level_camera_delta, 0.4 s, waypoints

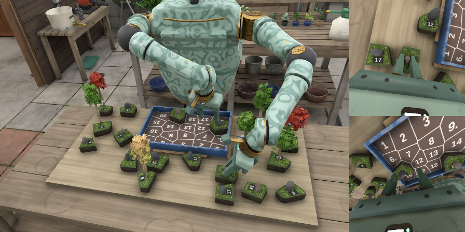R 73 660 823, 13 96 23, -88 0 47, 52. L 111 723 614, -48 87 12, 24 0 97, 16. Base. Camera 794, -5 62 79, 100 9 0

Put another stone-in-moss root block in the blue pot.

R380502457500552500500 L477442522500500500484 B500500500
